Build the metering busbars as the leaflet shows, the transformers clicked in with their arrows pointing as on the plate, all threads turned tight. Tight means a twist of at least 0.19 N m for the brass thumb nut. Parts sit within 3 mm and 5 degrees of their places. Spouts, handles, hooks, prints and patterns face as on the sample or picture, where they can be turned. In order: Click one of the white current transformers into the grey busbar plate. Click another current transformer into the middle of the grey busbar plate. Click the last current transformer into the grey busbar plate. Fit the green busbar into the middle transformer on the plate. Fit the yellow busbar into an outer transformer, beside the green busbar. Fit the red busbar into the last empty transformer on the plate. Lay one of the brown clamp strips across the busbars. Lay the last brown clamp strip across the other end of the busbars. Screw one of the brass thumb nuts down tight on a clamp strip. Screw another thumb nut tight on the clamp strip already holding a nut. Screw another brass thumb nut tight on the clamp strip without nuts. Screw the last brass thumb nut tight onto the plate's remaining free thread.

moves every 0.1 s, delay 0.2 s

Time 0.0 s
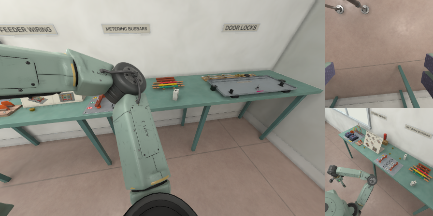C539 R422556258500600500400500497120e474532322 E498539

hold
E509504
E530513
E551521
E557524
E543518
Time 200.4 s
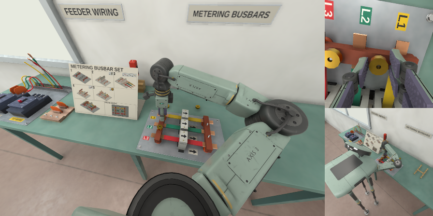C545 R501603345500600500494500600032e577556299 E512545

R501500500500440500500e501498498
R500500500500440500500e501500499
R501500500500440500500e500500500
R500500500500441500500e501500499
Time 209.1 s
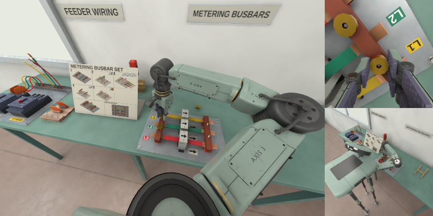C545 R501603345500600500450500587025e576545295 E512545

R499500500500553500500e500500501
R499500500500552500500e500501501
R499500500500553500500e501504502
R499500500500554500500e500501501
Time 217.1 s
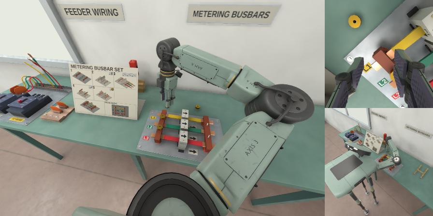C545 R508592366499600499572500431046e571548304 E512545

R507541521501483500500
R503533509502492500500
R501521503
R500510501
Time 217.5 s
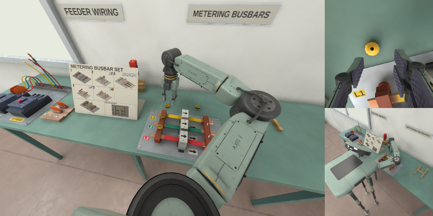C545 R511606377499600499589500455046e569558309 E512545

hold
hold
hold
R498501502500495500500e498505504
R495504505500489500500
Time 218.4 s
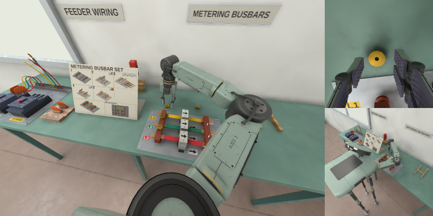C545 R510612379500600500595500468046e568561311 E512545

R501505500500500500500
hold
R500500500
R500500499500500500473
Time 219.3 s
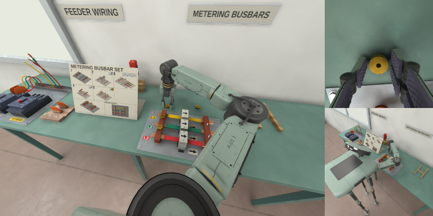C545 R509616380500600500596500472032e568564312 E512545

hold
R500500500500500500492
hold
hold
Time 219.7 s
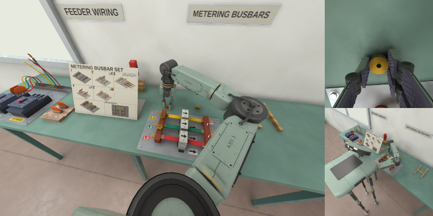C545 R509616380500600500596500472026e568564312 E512545

hold
hold
R500493500500494500500
R500485500500486500500
R501473498500475500500
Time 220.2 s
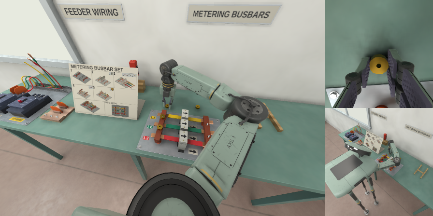C545 R509616380500600500597500475025e568564312 E512545

R503463496500464500500
R506458492500455500500e501474492
R509459488500451500500e503474489
R512462484500449500500e506472483
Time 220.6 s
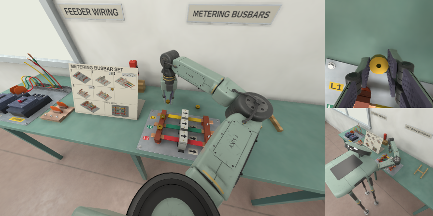C545 R510603378500600500599500515025e568560311 E512545

R514467481499449500500e509479481
R517471477499449500500e512490481
R519476474500449500500e514489476
R521479470500448500500e517491472
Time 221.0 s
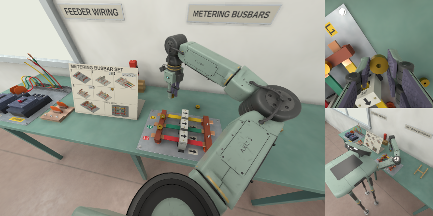C545 R516586370500600500554500584025e572548302 E512545

R523481467499448500500e517489467
R526485465499448499500e518493465
R527488464499449499500e518495461
R528491461499448500500e518495455
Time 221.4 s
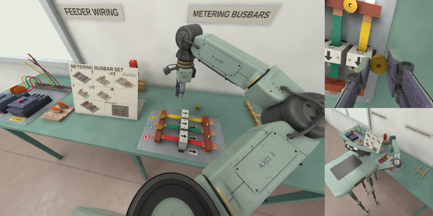C545 R526578356500600501481499598025e580544288 E512545

R530494459499449500500e516496451
R532496456499448500500e514496445
R533499454499448500500e511498441
R533505454499449500500e510507442
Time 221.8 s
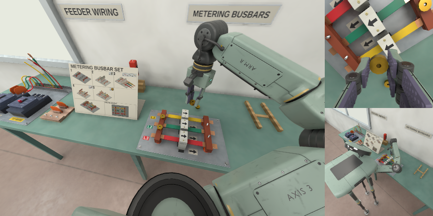C545 R539575338500600501418500557025e587542266 E512545

R532512456499451500500e509516445
R526523465499460500500e506517453
R518531476499473500500e503515465
R509528487499486499500e503514480
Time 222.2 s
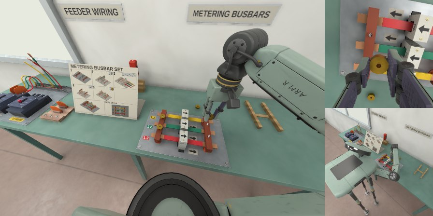C545 R551580320499600501400500491025e590548243 E512545

R503520495500495500500e502510492
R501509500500499500500
hold
hold
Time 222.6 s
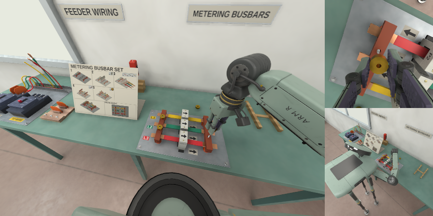C545 R554589317500600500402500479025e591552237 E512545

R500506500500499500500
R500512500500498500500
R500518501
R500520500500499500500
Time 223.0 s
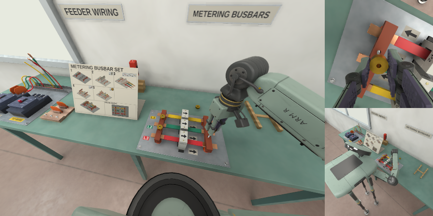C545 R554592317500600500403500477025e591554237 E512545

R500517500
R500510500
R500507500
R500507500
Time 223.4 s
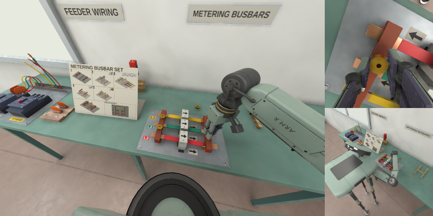C545 R554599317500600500403500476025e592558237 E512545

R500506500
R500505500
R500503500
hold
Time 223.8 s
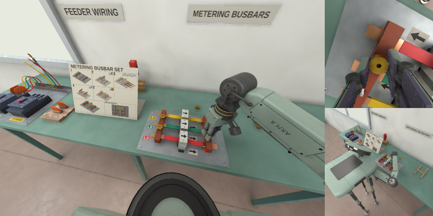C545 R554602317500600500403500476025e592559237 E512545

hold
R500501500500524500500
R500501500500549500500e494478492
R500501500500558500500
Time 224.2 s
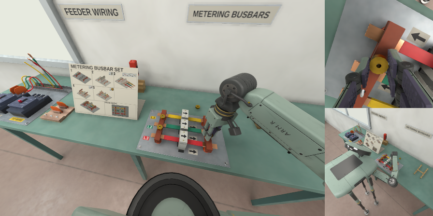C545 R554602317500600500402500480025e592559237 E512545

R500501500500559500500
R500501500500560500500e490472493
R500501500500560500500e493481495
R500501500500559500500e496490498
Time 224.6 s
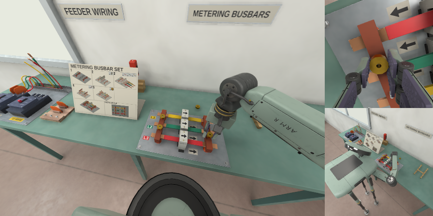C545 R554602317500600500429500570025e588546233 E512545

R500501500500559500500e500500500
R500501500500560500500e500499500
R500501500500560500500e500501500
R500501500500560500500e500501500
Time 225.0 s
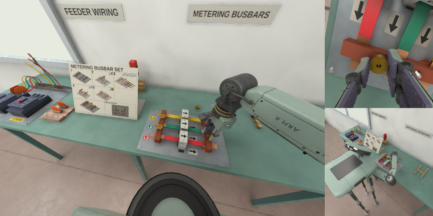C545 R554602317500600500508500600025e587544233 E512545

R500501500500560500500e500499500
R500501500500559500500e501501501
R500501500500559500500e499498500
R500501500500559500500e500501501
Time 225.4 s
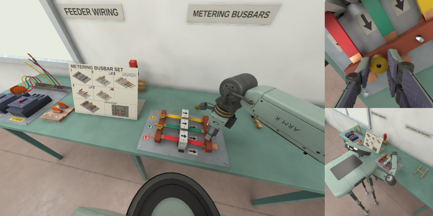C545 R554602317500600500583500556025e588544233 E512545

R500501500500559500500e500500500
R500501500500559500500e500500501
R500501500500561500500e502505501
R500501500500559500500e501502501
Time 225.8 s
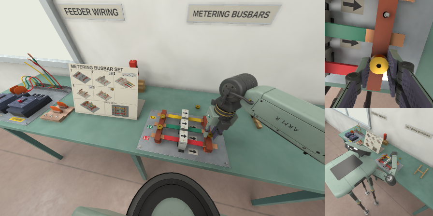C545 R554602317500600500599500483025e587543233 E512545

R500501500500560500500e501502501
R500501500500559500500e501502500
R500501500500560500500e500499500
R500501500500560500500e500501500
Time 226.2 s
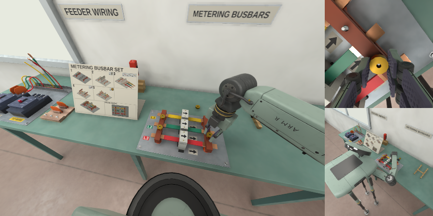C545 R554602317500600500549500413025e588544233 E512545

R500501500500560500500e499497499
R500501500500560500500
R500501500500555500500e497492498
R500501500500534500500e502505500
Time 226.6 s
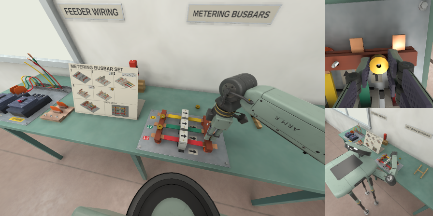C545 R554602317500600500453500412025e586541232 E512545

R500501500500513500500
hold
hold
R500501500500499500510
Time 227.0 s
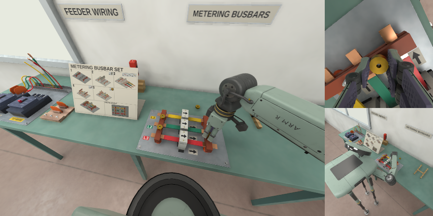C545 R554602317500600500428500430025e587542233 E512545

R500501500500499500506
hold
hold
R500500500500496500500
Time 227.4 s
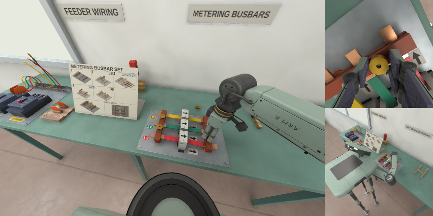C545 R554602317500600500429500430032e587542232 E512545

R500500500500476500500
R500500500500453500500
R500500500500442500500
R499500500500440500500e511530507
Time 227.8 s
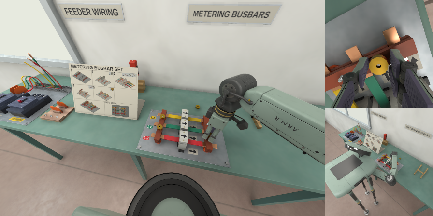C545 R554602317500600500457500410032e588546233 E512545

R500500500500441500500
R500500500500441500500e503509502
R500500500500441500500e500501501
R500500500500441500500e499497500
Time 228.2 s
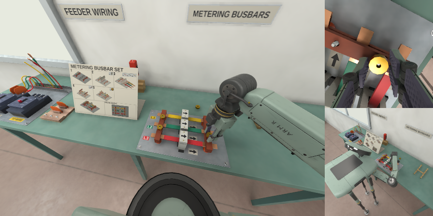C545 R554602317500600500544500410032e591556236 E512545

R500500500500441500500e501503501
R500500500500440500500e500500500
R500500500500441500500e499497499
R501500500500440500500e500498499
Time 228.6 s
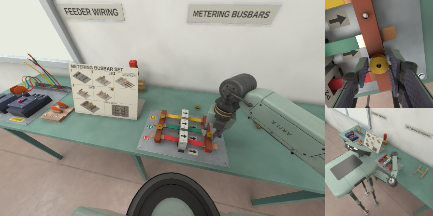C545 R554602317500600500594500465032e592556236 E512545

R500500500500441500500e500500500
R500501500500441500500e500500500
R500500500500441500500e500501501
R500500500500441500500e501502500
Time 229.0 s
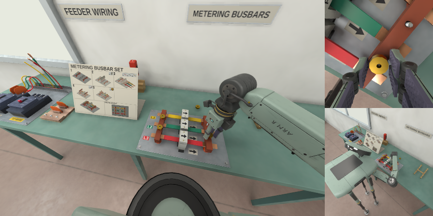C545 R554602317500600500579500561032e591555236 E512545

R500500500500440500500e499497499
R500500500500441500500e500501500
R500500500500441500500e500499500
R500500501500440500500e501503501
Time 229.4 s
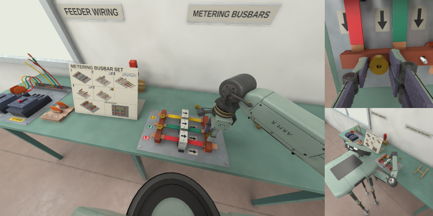C545 R554602317500600500515500599032e591555235 E512545

R500500500500441500500e500499500
R500500500500440500500e501503501
R500500500500441500500e500499500
R500500500500440500500e501503501
